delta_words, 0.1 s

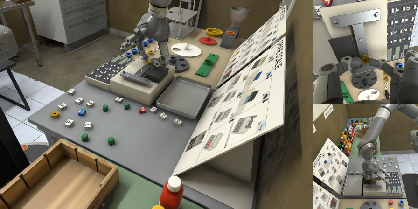R -3 373 721, -11 99 9, -77 -14 63, 17, tips 0 -23 158, 30 110 168, 0 17 161, -30 111 168. Camera 470, 4 63 78, 100 -7 0

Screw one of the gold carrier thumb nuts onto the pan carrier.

R down 1 near 1 cw 25 close 15t500502499i500500500m500496498r500500500
